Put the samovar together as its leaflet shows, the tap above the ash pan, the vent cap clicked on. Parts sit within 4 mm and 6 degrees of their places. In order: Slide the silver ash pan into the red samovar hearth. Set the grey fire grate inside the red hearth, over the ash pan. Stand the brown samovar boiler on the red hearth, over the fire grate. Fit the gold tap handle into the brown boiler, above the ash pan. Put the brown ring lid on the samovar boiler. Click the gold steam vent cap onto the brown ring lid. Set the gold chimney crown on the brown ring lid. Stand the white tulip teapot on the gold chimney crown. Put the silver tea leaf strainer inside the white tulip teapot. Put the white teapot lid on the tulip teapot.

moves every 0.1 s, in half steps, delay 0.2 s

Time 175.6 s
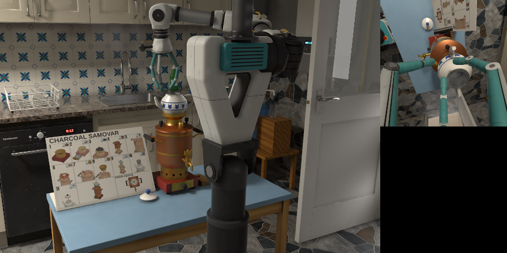C514 R471559635503598517521483596043t500473699i525514700m475514700e557496621

R468624447527536507500t500502500i496498500m504498500
R476628456528536508500t500514496i481489494m519489494e435542493
R478632460528536508500t500503500i497498500m502498500
R479632461530536510500t500496502i505503502m495503502
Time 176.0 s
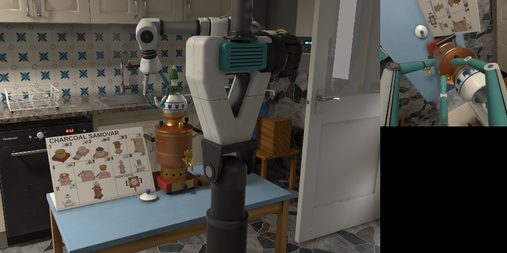C514 R464576624507595532542468585034t500476699i521512699m480512699e545500620

R479634461528536511500
R480634463529534513500
R478634464530532515500
R478634464531532516500
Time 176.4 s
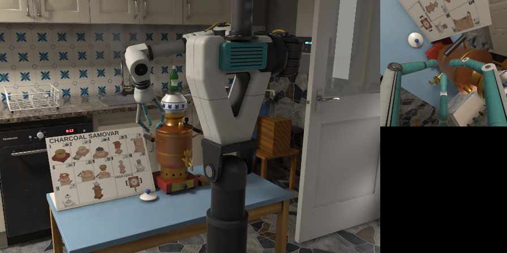C514 R460599619510588546560458568031t500477700i519511699m481511699e532509617

R479634461531532516500
R480632463532530518500
R481634465532528518500
R481632469533526520500
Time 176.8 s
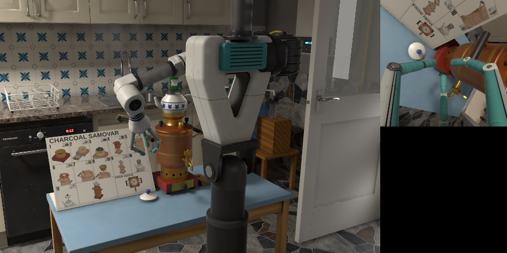C514 R457622614513580558576454547033t500477700i520512699m480511699e517525611

R482630474531526521500
R487616482529522520500
R492596495524518516500
R498566504517512513500
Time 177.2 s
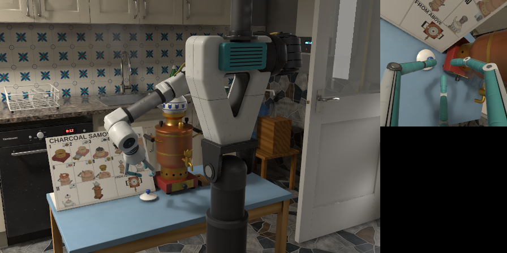C514 R454644610516570570586456524033t500477700i520512699m480511699e505544598

hold
R501512502
hold
hold
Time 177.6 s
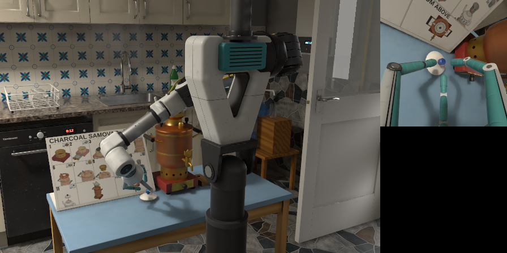C514 R453658610518563576591461511033t500477700i520512699m480512699e501555589

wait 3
R500498500
hold
hold
R503510510
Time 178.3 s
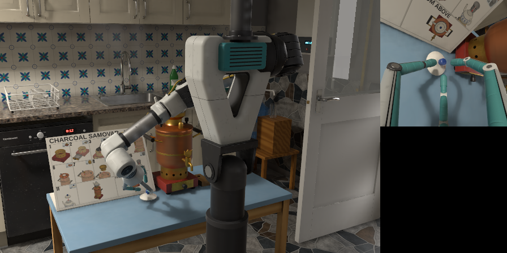C514 R453658610517563576592461511033t500477700i520512699m480512699e501555589

R509522523
R513534534
R515536536
R511534533
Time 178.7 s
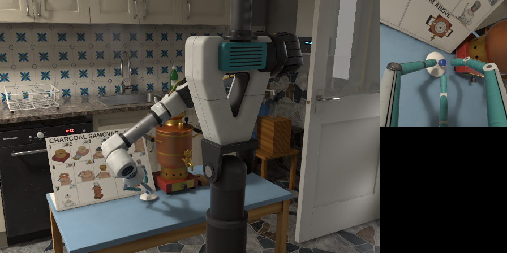C514 R453659612517563576592461511033t500477700i520512699m480512699e502556589

R507528526
R503516517
hold
R502502499t500499500
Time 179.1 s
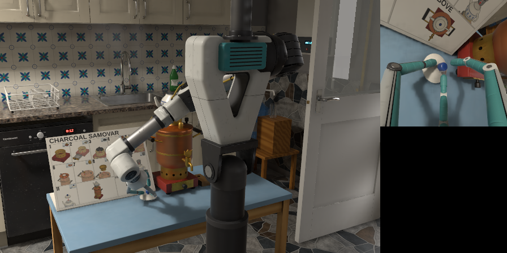C514 R455666618517563576592461511033t500477700i520512699m480512699e504559589

Rm499500500
hold
Rt500498500
R502504496499500498500m498499500
R505504497
Rt500498501m498499501
hold
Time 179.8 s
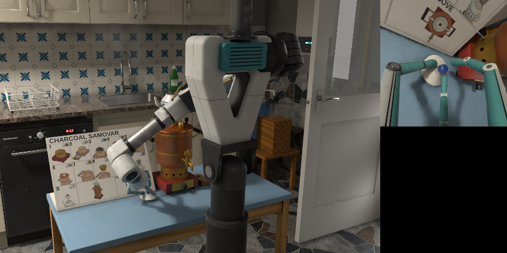C514 R456666619517563576592461511033t500478699i520512699m481512699e504560589

R504504495t500498501
Rm497500501
Rt500498501
Rt500501501i498499500m501498500
Rt500504500i496498500m504497500
Rt500505500
Rt500505500i496498500m504497500
Rt500504500i496497500m504497500
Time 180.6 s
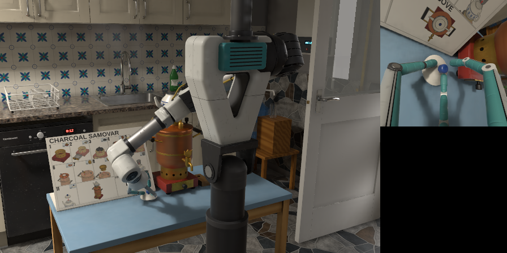C514 R456666619517563576592462511030t500478700i518511699m482511700e504560590

Rt500504500i496497500m500499500
Rt500505500i496497500
Rt500499500i496498500
Rt500502499i495497498m506495498
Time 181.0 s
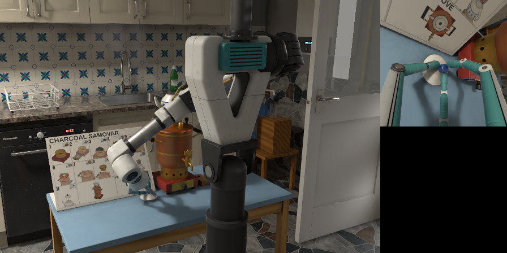C514 R456666619517563576592461511020t500484699i513508700m486510700e504560590

Rt500506498i490494496m511492496
Rt500508498m512492496
Ri490495496m511493496
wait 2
R502498496
R504474495499498498500
R505446492499496498500
R508406490500492500500t500506498i493496497m509494497
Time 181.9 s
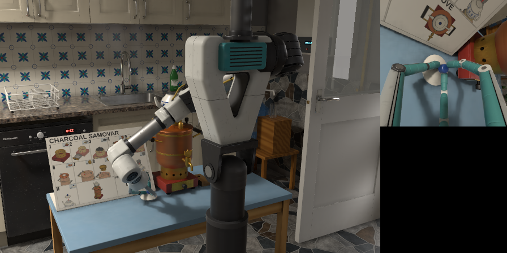C514 R456667619517563576591461511017t500485699i512507699m487509699e504560590

R512382488500490500500t500505499i494497498m507495498
R517366485500490500500t500506498i493496497m508494497
R518362484502490499500t500507498i492496497m510493497
R517362482502490499500t500508497i491495497m511493496
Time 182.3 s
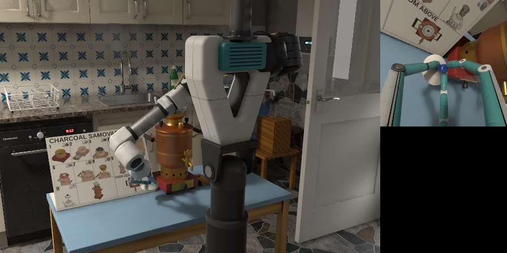C514 R457654618514563576591461516017t500485699i512507699m486509699e506550597

R517362482501490497500
R517362482501490497500i492495497
R520362483501490497500
R517362482502488499500
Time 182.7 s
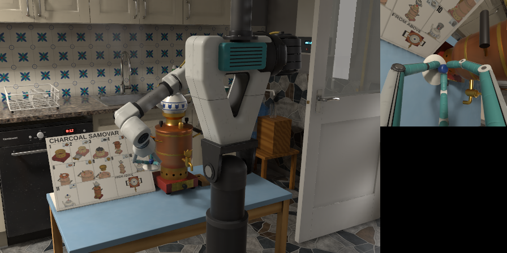C514 R460628616508563577589461523017t500485699i512507699m486509700e510533605

R520362483502488499500e525384515
R517364482500488500500e525374506
R517362482500490500500e521360492
R519364481499490498500e530368489
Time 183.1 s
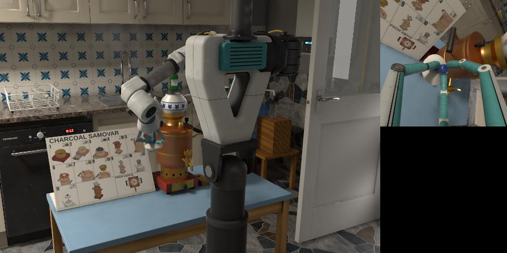C514 R463605613502563577587461529017t500485699i512507699m486509700e515516610

R520362483501490497500e542374489
R521362488501490497500e552370482
R522364494502490499500e564376482
R523366507500488500500e586390488
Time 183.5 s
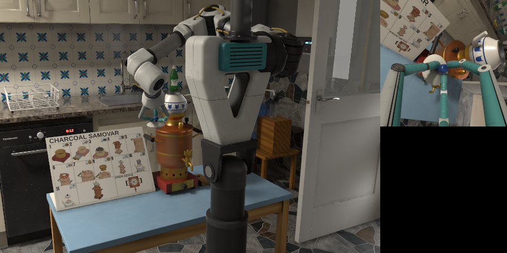C514 R466582611497563577585461535017t500485699i512507699m486509700e521493609

R528372523500488500500
R534388552500488500500
R538408578500490500500
R539438600499490498500
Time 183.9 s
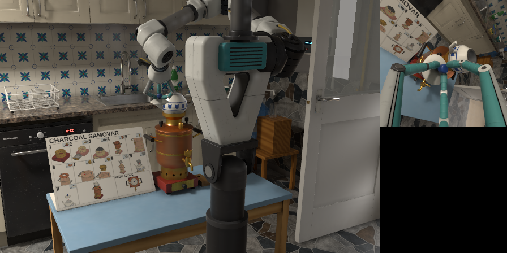C514 R470560613491563577582461541017t500485699i512507699m486509700e534473607

R538462617502490499500e638520531
R538486624502488499500
R536500625502488499500
R533512613500488500500
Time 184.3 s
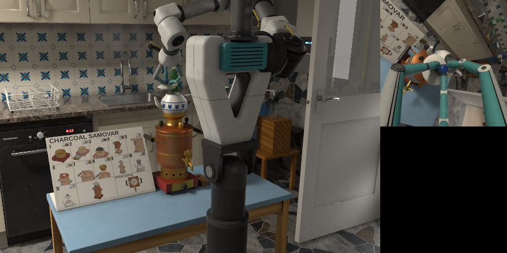C514 R476550630487564576579461546017t500485699i512507699m486509700e557469610

R527522596500490500500
R519532566
R508536537502494499500
R501526513
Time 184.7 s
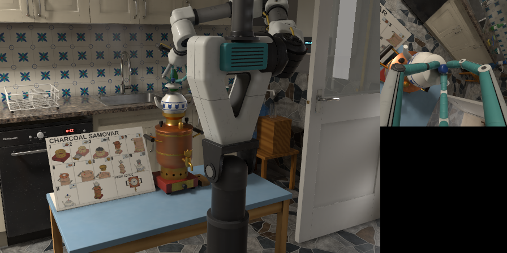C514 R482553650482564575576461552017t500485699i512507699m486509700e575477614

R498512501
R500500496501500502500
hold
hold
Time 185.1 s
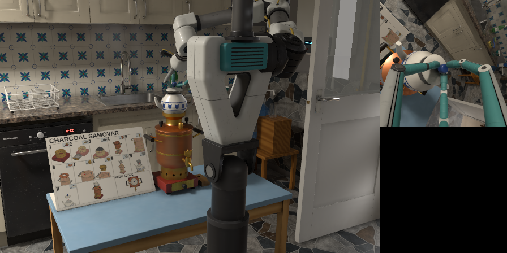C514 R482557653481564575575460553017t500485699i512507699m486509700e578481616

hold
R498500497498500501500
R500504496497500502500
R500508496
R500510496
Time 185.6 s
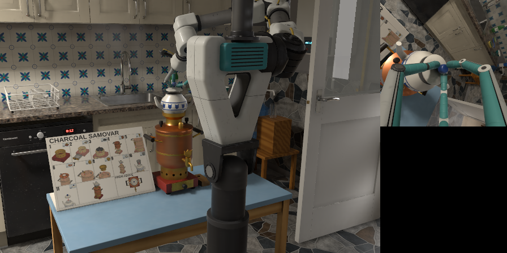C514 R482557653481564575575461553017t500485699i512507699m486509700e578481616

R498510497
R498510497
R498510497
R500508496
